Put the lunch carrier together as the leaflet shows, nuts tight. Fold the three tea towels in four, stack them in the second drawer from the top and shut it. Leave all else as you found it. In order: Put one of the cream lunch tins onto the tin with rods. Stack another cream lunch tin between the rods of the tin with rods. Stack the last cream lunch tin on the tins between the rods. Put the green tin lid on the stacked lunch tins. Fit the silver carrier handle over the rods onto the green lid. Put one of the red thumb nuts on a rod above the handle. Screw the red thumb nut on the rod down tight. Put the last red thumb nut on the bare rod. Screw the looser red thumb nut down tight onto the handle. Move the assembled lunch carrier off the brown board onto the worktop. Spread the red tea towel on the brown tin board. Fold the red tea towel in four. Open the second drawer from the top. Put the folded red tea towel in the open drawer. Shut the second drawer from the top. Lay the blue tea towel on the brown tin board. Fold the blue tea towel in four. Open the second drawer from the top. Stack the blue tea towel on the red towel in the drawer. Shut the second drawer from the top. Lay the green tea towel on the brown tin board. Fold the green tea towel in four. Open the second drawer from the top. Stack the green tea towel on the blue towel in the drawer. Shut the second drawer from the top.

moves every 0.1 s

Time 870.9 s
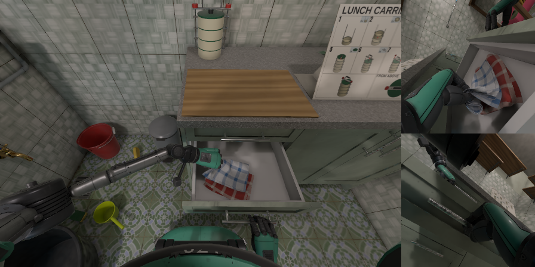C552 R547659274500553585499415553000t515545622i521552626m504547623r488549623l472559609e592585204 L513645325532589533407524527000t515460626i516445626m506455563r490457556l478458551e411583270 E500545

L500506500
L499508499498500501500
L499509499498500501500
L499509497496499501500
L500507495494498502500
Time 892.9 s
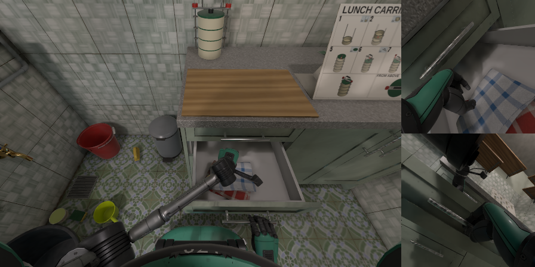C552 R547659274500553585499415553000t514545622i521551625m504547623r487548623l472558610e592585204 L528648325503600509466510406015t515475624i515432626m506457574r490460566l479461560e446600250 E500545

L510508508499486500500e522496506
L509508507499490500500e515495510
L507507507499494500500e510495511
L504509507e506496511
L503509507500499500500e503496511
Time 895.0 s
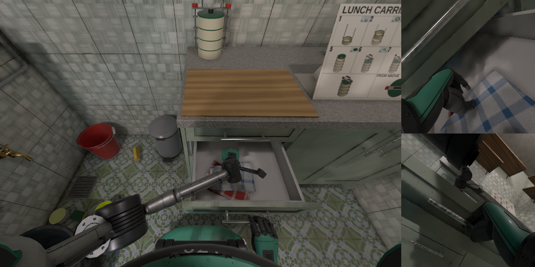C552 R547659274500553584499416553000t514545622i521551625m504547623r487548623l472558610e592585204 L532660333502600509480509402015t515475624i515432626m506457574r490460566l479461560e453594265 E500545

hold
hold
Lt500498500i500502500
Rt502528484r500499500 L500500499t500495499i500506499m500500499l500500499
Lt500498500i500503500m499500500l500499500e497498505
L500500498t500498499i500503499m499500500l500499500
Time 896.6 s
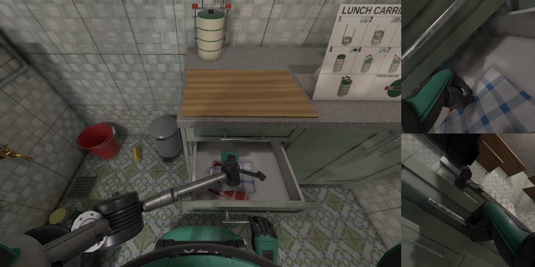C552 R547659274500553585499415553000t515545622i521551625m504547623r487549623l472558610e592585204 L531660331502600509480509402000t515463624i517447626m506457574r490460566l479461560e450593266 E500545

Lt500496500i501506498
Lt500495500
Lt500493500
Lt501492498i501505498r500500499
Lt501486495i501510496m500500497r500500497l501499498
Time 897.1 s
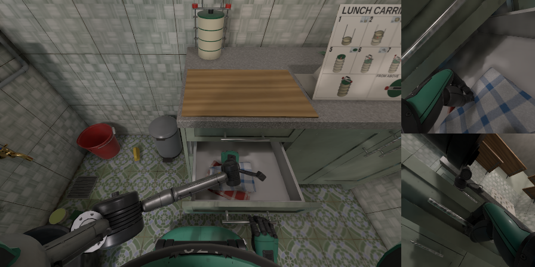C552 R547659274500553585499415553000t515545622i521551625m504547623r487549623l472558610e592585204 L531660331502600509480509402000t514462626i518452624m506457574r490460566l479461559e450593266 E500545

Lt502481492i502515493
Lt502480493m500500497r500500497l501499497
Lm500500497r500500497l501500497
Li502515493m500500497r500500497
Lt503483494m500500497r500500497l500500498
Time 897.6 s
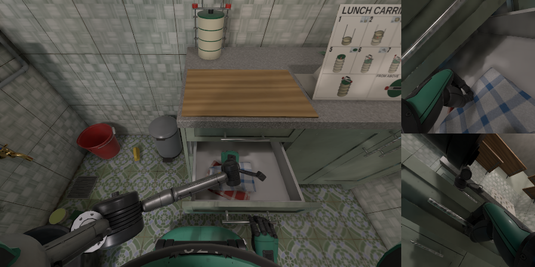C552 R547659274500553585499415553000t515545622i521551625m504547623r487549623l472558610e592585204 L531660331502600509480509402000t513460625i518452625m506457569r490460561l479461555e450593266 E500545

L500498499m500500497r500500497l500500498
L500497498m500500497l500500498
L500495497501500500500m500500497r500499497l500499498
L499492496502500499500m500500497l500499498
L499490495503500499500i503516493
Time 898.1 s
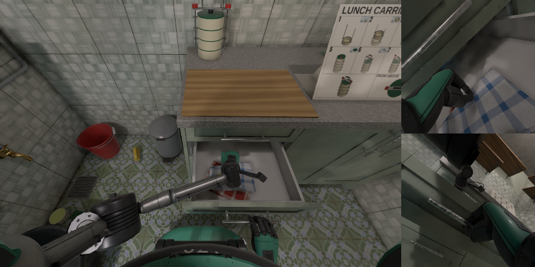C552 R547659274500553585499415553000t515545622i521551625m504547623r487549623l472558610e592585204 L531657329503599511480511403000t513460625i517451625m506456565r490459557l479460552e449594266 E500545

Rt502528485r501498499 L500488494503500500500m500499498r500499499l500499499
L500487494503500500500l500499499
L500488494504500499500t503492498i501504499m500499500r499498500l500499500
L500488494504500499500t502494498i500502499m500500503r499500502l500501502
L500488494503500499500t502496499i500501500m500501505r500501504l501501504
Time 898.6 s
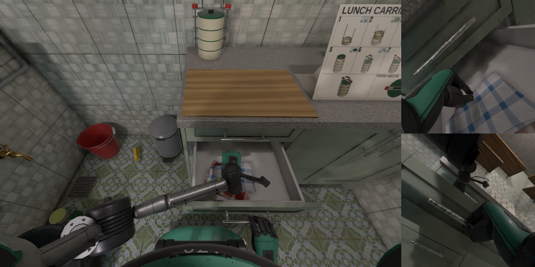C552 R547659274500553585499415553000t515545622i521551625m504546623r488548623l472558610e592585205 L531651326504598517480518404000t513461625i517451625m506456565r490458558l478459552e446595264 E500545

L500489495502500500500t501498499i499498500m500501507r500502506l501502505
L500491496502500500500i500498501m500501506r500501505l501501505
L500494497502500500500m500500505r500500504
L500496498t501496499i500499500r500500503l500500502
Lt502493498i501505498m500499500r500499500l500499500
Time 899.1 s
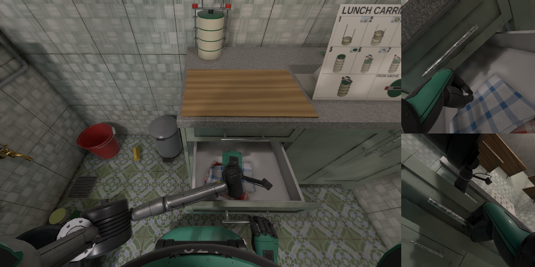C552 R547659274500553585499415553000t515545622i521551625m504546623r488548623l472558610e592585205 L531647325504598520480520404000t514460625i517448626m506457573r490459565l479461558e444595263 E500545

Lm500500498r500500498l500500498
Lm500500497r500500497
Lm500500497r500500497l500500498
Li500504499
L499499499501502500500m500500498l500499499
L498499498501504500500t501495498
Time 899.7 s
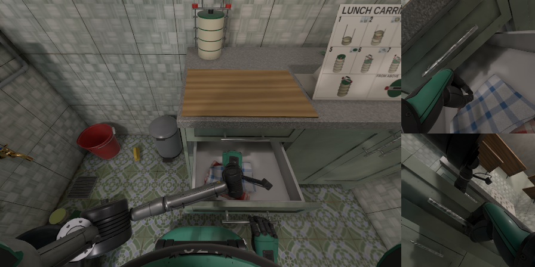C552 R547659274500553585499415553000t515545622i521551625m504546623r488548623l472558610e592585204 L531647325504598520479521404000t514460624i517449626m506456569r490459561l478460556e443595263 E500545

L495498498501507501500t501497499i501502499m500500501r500500501l501500501e486498506
L493497497501510501500t501500499i500498500m500500504r500500502l501501503
L491496497502512501500t501505499i499492500m500500506r500501505
L490496496502514501500t501503500i499495501r500501503l500501503
L489496496502515502500t501506500i499493500r500500502
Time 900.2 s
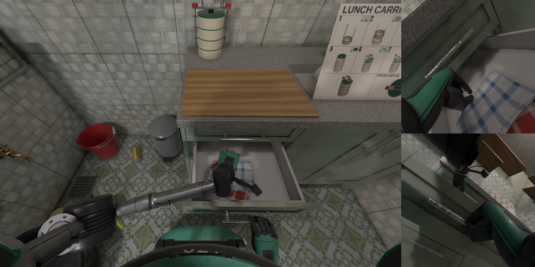C552 R547659273500553585499415553000t515545622i521551625m504546623r488548623l472558610e592585204 L527645323506597522461523411000t515463624i516444626m506456574r490460565l479461558e433594265 E500545

L489496496502515502500r500500501
L489496496502515501500t500504500i499496499
L489496496502515501500
L490497496501515501500t500503500i499496500
L490497498502515501500t500504500i499496500
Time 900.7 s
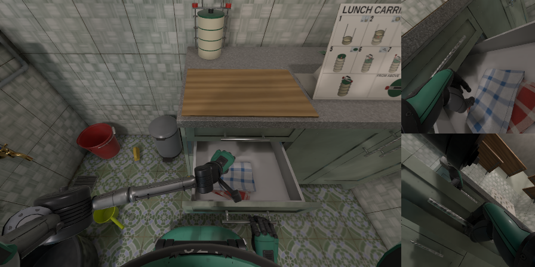C552 R547659273500553585499415553000t515545622i521551625m504546623r488548623l472558610e592585204 L522644322510597523439524424005t515467624i516439625m506456574r490460566l479461559e420588269 E500545

L490499498502515502500i500496500
L490500498502515502500t500503500i500497500e483482513
L490500499502515501500
L491501500502515500500i499498500
L491502500502515500500
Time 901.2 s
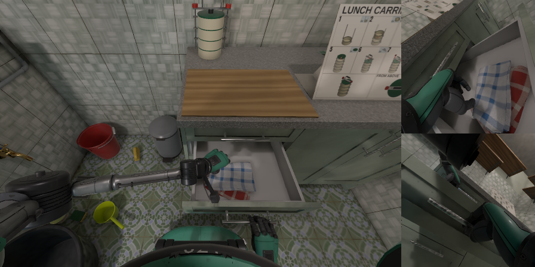C552 R547659274500553585499415553000t515545622i521551625m504546623r488548623l472558610e592585204 L516643321514596524419525447011t515472624i515435625m506456575r490460566l479461559e411580275 E500545

L490503501502515500500t500502500i499498500
L490504501503515501500i500498500
L491504502503515501500i500497500
L491505502502515500500
L490506502502514500500t500502500
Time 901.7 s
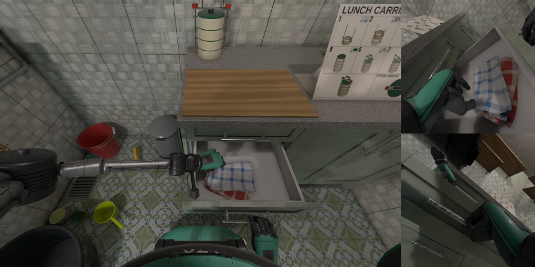C552 R547659274500553585499415553000t515545622i521551625m504546623r488548623l472558610e592585204 L511645323520595524407526473014t515473624i515432625m506456575r490460566l479461559e407568283 E500545

L491506502502514501500
L491505502502515501500i500499500
L491505503502514500500
L492504502502511500500
Rr500499499l502497499 L495503501501508501500
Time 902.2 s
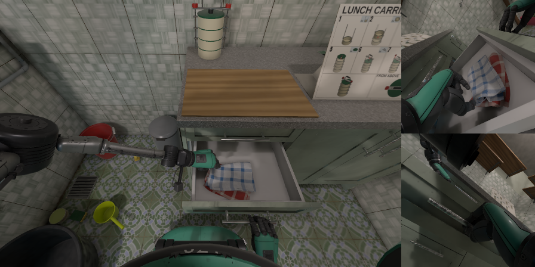C552 R547659273500553585499415553000t515545622i521551625m504546623r488548623l472558610e592585204 L507648324526594522404527498017t514475624i515431625m506456575r490460566l479461559e411555293 E500545

L497502501500505501500
hold
hold
Rr500499500l501498499
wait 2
L501500499
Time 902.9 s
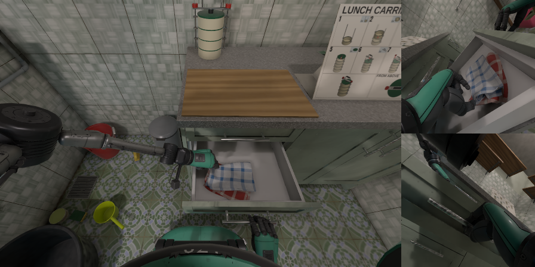C552 R547659274500553584500416553000t515545622i521551625m504546623r487549623l473559610e592585204 L506648324526594521403526503017t514475624i515431625m506456575r490460566l479461559e413552295 E500545

L501502499
L501505499501500499500
L501507500501500498500
Rt503528485l501499500 L501509500500500498500
L502510499500500498500
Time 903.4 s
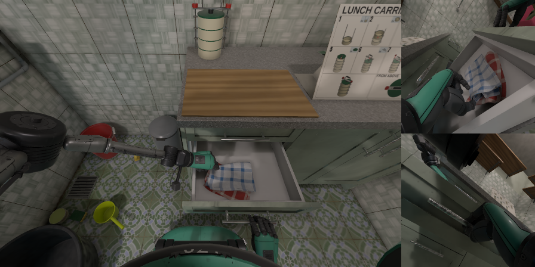C552 R547659274500553584500416553000t515545622i521551625m504546623r487549623l473559610e592585204 L507652324528594522404528503017t514475624i515431625m506456575r490460566l479461559e414556293 E500545

L503511499500500497500
L504510499t501499500i500501500
L505507500500500499500t501497500i500502500m500500499
L506504500t501499500i500501500m500501500
L507502500t500499500i500501500m500500499
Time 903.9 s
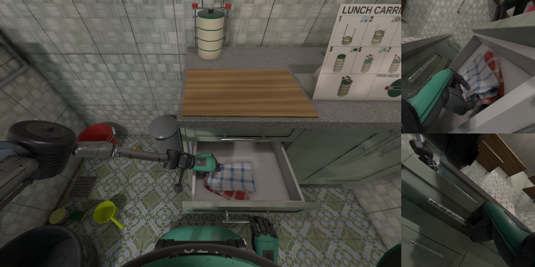C552 R547659274500553584500416553000t515545622i521551625m504546623r487549623l473559610e592585204 L509656324531593521405531503014t515473624i515432625m506457574r490460566l479461559e416561292 E500545

L506501500t500495499i500506499m500500498r500500498l500500499
L504500500t500501500i500499500m500499500r499500500l501500500
L502500500t500496499i500504499m500500499r500500499l500500499
Lt500502501i500499501m500500502r500500501l500500501
Lt500498500i500503500m500500501
Lt500502501i500499501
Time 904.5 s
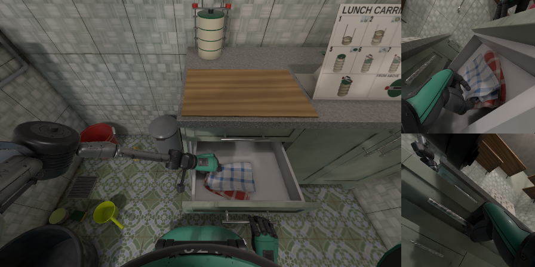C552 R547659274500553585500415553000t515545622i521551625m504546623r487549623l473559610e592585204 L511657324531593521405531503011t515471624i515435625m506456574r490460566l478461560e418562292 E500545

Lt500499500i500502499
Lt500494499i500506498m500500499r500500499l501500499
Lt500499500i500501500m499500500r500499500l501500500
Lt500495499i500505499m500500499r500500499l501500499
Lt501492498i501508498m500500497r500500497l500500497
Lt500501501i500499501m500500501r500500501l500500501
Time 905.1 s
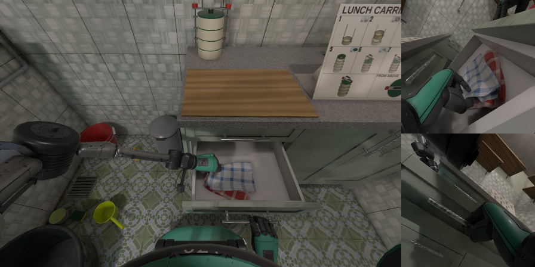C552 R547659274500553585500415553000t515545622i521551625m504546623r487549623l473559610e592585204 L511657324531593521405531503003t515466623i516441624m506456573r490460565l479461558e418562292 E500545

L499500499t500502501i500497501r500500501l500500501
L498500499t500498500i500501500m500500501r500500501l500500501
L498500500t501489497i502511497m500500497r500500497l501500497
Rl500498499 Lt501491497i501509497
L499500500t499500502i499498502m500500501r500500501l500500501
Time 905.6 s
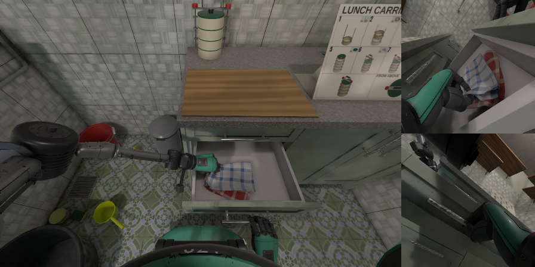C552 R547659274500553585500415553000t515545622i521551625m504546623r487549623l473559610e592585204 L510657324531593521405531503000t516461622i517445624m506456571r490460563l479461557e417562292 E500545

L498499500t499504501i499496501
Lt500498500i500502500m500500501r500500501l500500501
Lt501489496i502511496m500500497r500500497l501499498
Lt501487496i502513496
Lm500500497r500500497l501500497
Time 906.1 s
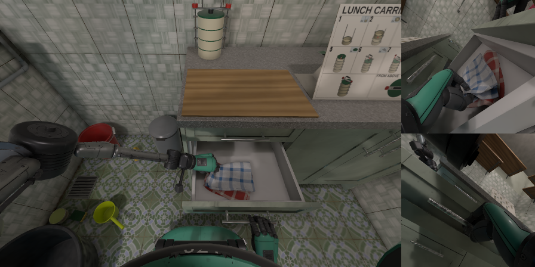C552 R547659274500553584500416553000t515545622i521551625m504546623r487549623l472559610e592585204 L509657324531593521405531503000t515461623i516445624m506456570r490460563l479460557e417562292 E500545

Lm500500497r500500497l500500498
Lm500500497l500500498
Lm500500497r500500497l500500498
Lt501489496i502511496m500500497r500499497l500499498
Lm500500497l500499498
Lm500500497l500499498
Lr499499498l500499498
Lm500499498
Ll500499499
L500499500r500498499
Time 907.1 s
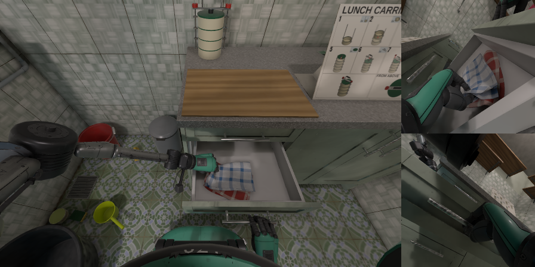C552 R547659274500553584500416553000t515545622i521551625m504546623r487549623l472559610e592585204 L509657324531593521405531503000t515461623i517445625m506455563r490459556l478459551e417562292 E500545

L501497500501500500500
L501495500
L501493500502499500500
L502491501503499500500
L502490500503499500500
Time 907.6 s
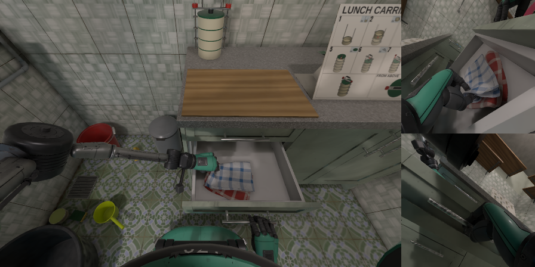C552 R547659274500553585500415553000t515545622i521551625m504546623r487549623l472559609e592585204 L510654325530592524405531503000t515461623i517445625m506455563r490457556l478458551e415561291 E500545

L502489501503499500500
Rr501498499l501499500 L502489501503499499500
L502491501
L502492501502500500500
L502494500502500500500
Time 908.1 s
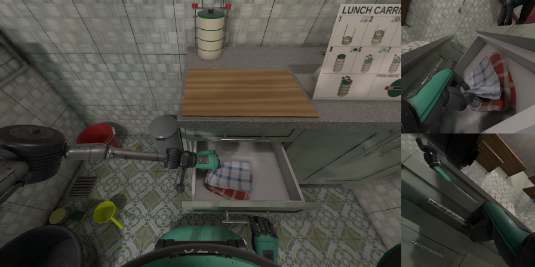C552 R547659274500553585500415553000t515545622i521551625m504546623r488549623l473559610e592585204 L511649325530591529405531503000t515461623i517445625m506455563r490457556l478458551e412561290 E500545

L501497500
hold
L500499500
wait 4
L501499501501500500500
L502499503502500500500
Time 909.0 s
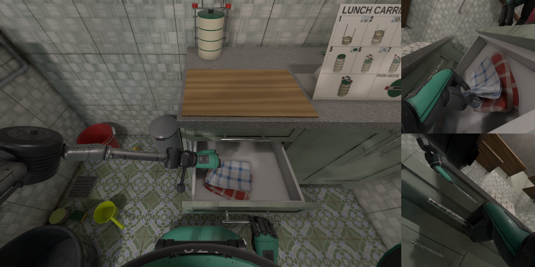C552 R547659274500553585500415553000t515545622i521551625m504546623r488549623l473559610e592585204 L511648326531590531405531503000t515461623i517445625m506455563r490457556l478458551e411562289 E500545

L502500505502500500500
L503500506503500500500
L504500506503501500500
L503501505503501500500
L502503505503500500500
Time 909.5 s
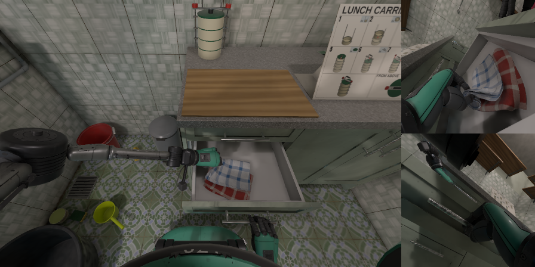C552 R547659273500553584500416553000t515545622i521551625m504546623r488548623l473559610e592585204 L512649329531589535405531506000t515461623i517445625m506455563r490457556l478458551e413563289 E500545

L501506502
L500508499
L499508499
L499507498
L500504495499500500500
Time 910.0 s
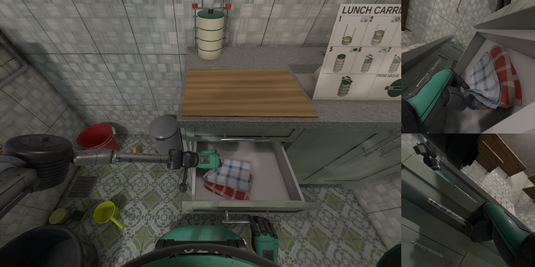C552 R547659273500553584500416553000t515545622i521551625m504546623r488549623l473559610e592585204 L512653329531588535405531506000t515461623i517445625m506455563r490457556l478458551e414566288 E500545

L500501492498500500500
L500499492497500500500
L500499492497500500500
L500500492497500500500
L500501491497500500500
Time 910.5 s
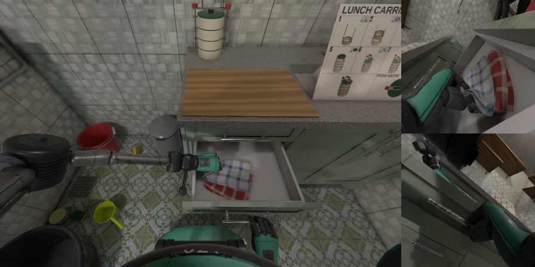C552 R547659274500553585500415553000t515545622i521551625m504546623r488549623l473559610e592585204 L512653324531590531405531504000t515461623i517445625m506455563r490457556l478458551e413566288 E500545

L500500491497500500500
L500499491
L500499492498500501500
L500500494
L501499496498501500500
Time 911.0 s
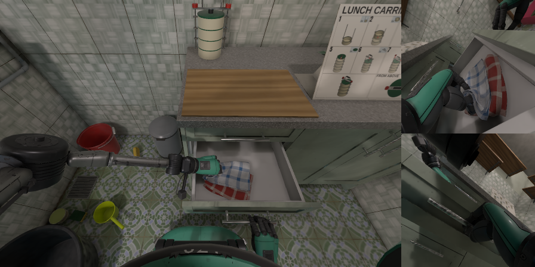C552 R547659274500553585500415553000t515545622i521551625m504546623r488549623l473559610e592585204 L512653320530591527405531503000t515461623i517445625m506455563r490457556l478458551e412565288 E500545

L500500497
hold
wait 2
L501499500
L501499499
Rt504528484r500499500l499498500 L500500499
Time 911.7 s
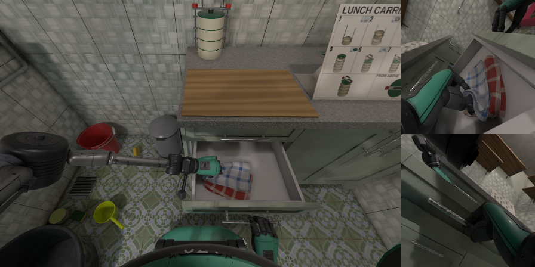C552 R547659274500553584500416553000t515545622i521551625m504546623r488549623l473559610e592585204 L512653320531591526405531503000t515461623i517445625m506455563r490457556l478458551e413565288 E500545

L500501499499500501500
L500502498497500502500
Rl501497499 L500503497496500502500
L500504496496500502500
L501504496496500503500
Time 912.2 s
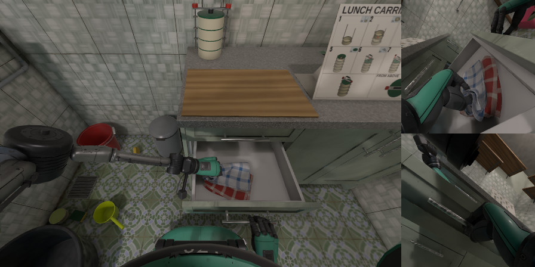C552 R547659274500553585500415553000t515545622i521551625m504546623r488549623l472559610e592585204 L512654319528593522404529502000t515461623i517445625m506455563r490457556l478458551e415563290 E500545

L500505495495500503500
L499505496495500503500
L500504497496500502500
L500502498497500502500
L500501498
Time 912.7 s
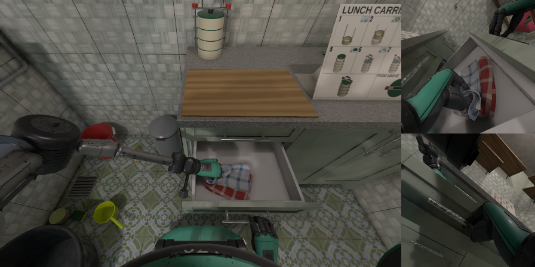C552 R547659274500553585499415553000t515545622i521551625m504546623r488549623l472559610e592585204 L512657317524596515403525500000t515461623i517445625m506455563r490457556l478458551e419559294 E500545

L500500499
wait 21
Rt503528485r500498499l502498500 L500500500
L500500501
L499499503502501500500
L499499504
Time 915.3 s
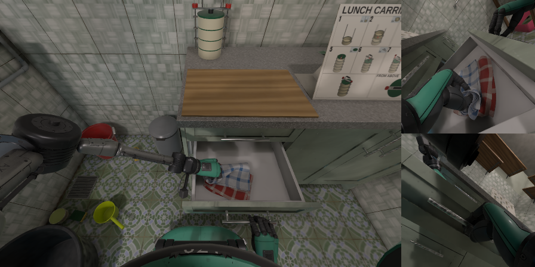C552 R547659274500553585499415553000t515545622i521551625m504546623r487548623l473559610e592585204 L512657317524596515403524500000t515461623i517445625m506455563r490457556l478458551e419559294 E500545

L499499503502500500500
L500500502
L500500501t501493498i501507497m500500502r500501502l500501501
Lt500501500i500499500m500503505r500501503l500501503
Lt500506501i499494501m500501509r500502508l501502507
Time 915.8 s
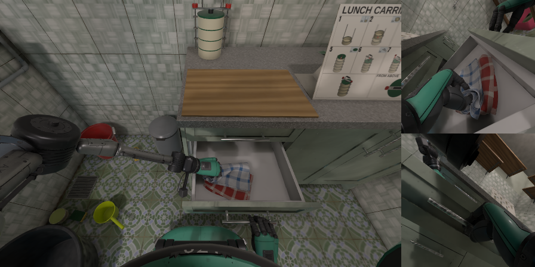C552 R547659274500553585499415553000t515545622i521551625m504546623r487548623l473559610e592585204 L512657318524596517403524501000t515461623i516444625m506456565r490458557l478459552e419559294 E500545

Lt500507501i499494501m500501508r500501505l501501505
Lt500507501i499495501
Li499497500r500500502l500500502
L498500500t500505500i499496500m500500502
Ri498475487l500497499 L496499500t500502500i500498500r500500502
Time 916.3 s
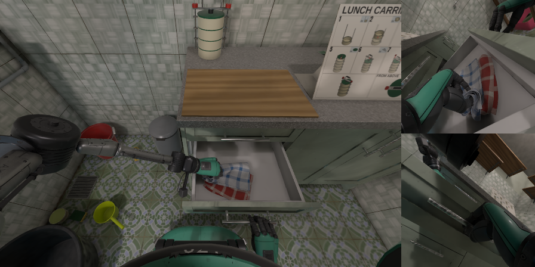C552 R547659274500553585499415553000t515545622i521551625m504546623r487548623l473559610e592585204 L512657318524596517403524501006t515468624i515438625m507457573r490459563l478460558e419559294 E500545

L493497500t500507500i500494500r500500502l500500501
L492496499t500507500
L494496499t500505500r500501501
L497496500501501500500l501501501
L497493501
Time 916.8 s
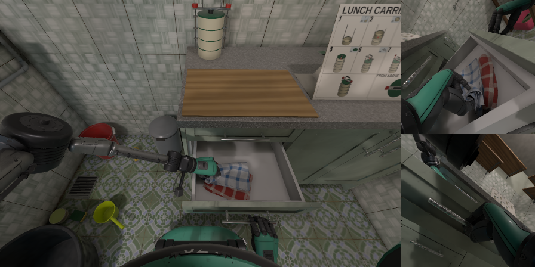C552 R547659274500553585499415553000t515545622i521552626m504546623r487548623l472558610e592585204 L508655318524595517403524502016t515475624i515432625m507457574r490460566l478461559e416557294 E500545

L496490501502500499500
L494487502502500499500t500499500
L494486502502500499500
L495485505503500499500
L497485506504500498500
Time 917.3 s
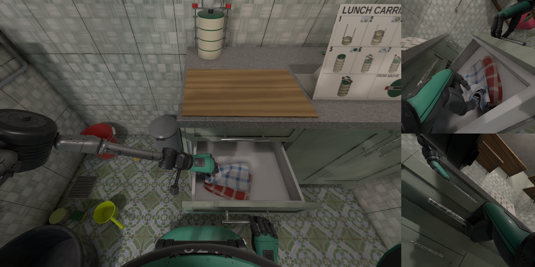C552 R547659274500553585499415553000t515545622i521552626m504546623r487548623l472558610e592585204 L505648320526594521403526503015t515475624i515432625m507457574r490460566l479461560e410554293 E500545

L498487507504499499500
L500489505503499499500
L500492503502499499500
L500495502
L500498501501500500500
